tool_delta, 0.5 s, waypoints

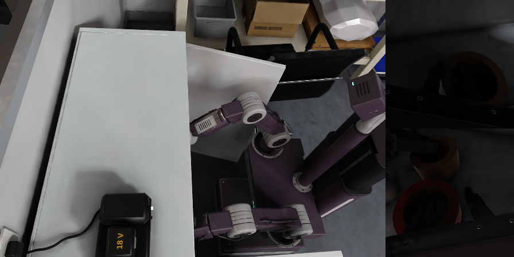R -97 1110 410, -59 64 -49, -63 1 77, 56. L -210 1109 282, -70 60 38, 48 0 88, 27. Camera 1147, 7 85 52, 100 -8 0

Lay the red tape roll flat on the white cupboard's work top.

R500500500500501500445 L500500500500500500473
